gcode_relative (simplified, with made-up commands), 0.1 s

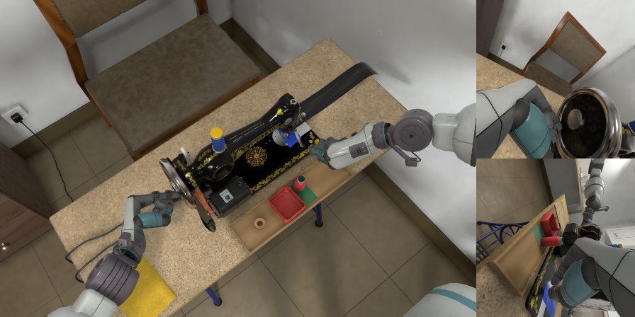R 590 -366 830, 70 1 -71, 2 100 3, 0, tips 21 46 153, 25 70 155, 9 55 92. L 691 31 863, -1 -92 -38, -95 -11 30, 0, tips 30 -54 100, 26 -60 154, 8 -54 93. Base. Camera 324 61 1800, 35 -21 -91, -59 -81 -3

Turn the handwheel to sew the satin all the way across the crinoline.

T1 G91 G1 X0.0 Y0.0 Z0.0 A0.0 B0.0 C0.0 S0.3
T2 G91 G1 X-10.2 Y-0.4 Z19.6
